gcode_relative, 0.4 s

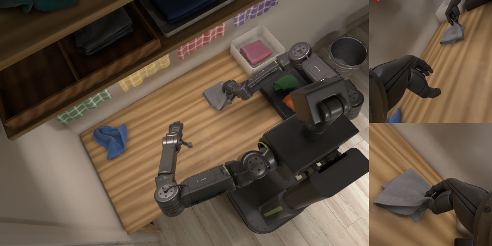R 517 -8 856, 5 0 -100, 100 2 5, 0, tips 14 37 102, 24 49 106, 4 50 106, -11 43 103, -23 44 92. L 431 332 931, 6 -4 -100, -82 57 -7, 42, tips 12 -12 104, 18 -67 105, 3 -67 105, -10 -67 102, -23 -69 92. Base. Camera -59 452 2288, 36 -11 -93, -52 -85 -10

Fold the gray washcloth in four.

T1 G91 G1 X5.6 Y8.4 Z46.3 A0.3 B-10.2 C3.1 S0.0
